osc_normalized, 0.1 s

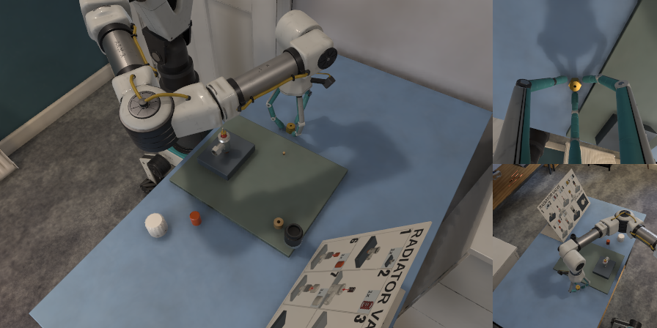R 497 -65 19, 0 0 -100, -15 -99 0, 36, tips 0 -25 199, 21 13 200, -21 12 200. Base. Camera 817 -674 779, -37 46 -81, 82 57 -5

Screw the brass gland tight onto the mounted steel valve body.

[-0.001, -0.001, -0.004, 0.000, 0.000, 0.000, 0.55, 0.000, 0.000, 0.000, 0.000, 0.000, 0.000, 0.000, 0.000, 0.000, 0.000, 0.000, 0.000]
